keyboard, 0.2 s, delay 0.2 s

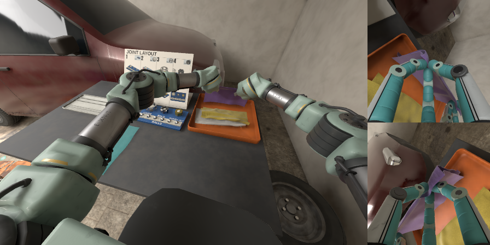R 319 372 661, 21 56 80, -15 83 -54, 4, tips 0 -8 147, 9 6 147, -8 7 147. L 152 359 697, 22 56 80, 14 -83 54, 4, tips 0 8 146, 9 -6 147, -9 -7 147. Base. Head 18 42. Camera 483, 0 67 74, 100 0 0

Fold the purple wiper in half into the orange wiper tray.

R> a1 f3 s3 k1 x4 L> a1 f3 s3 k1 j1 x4
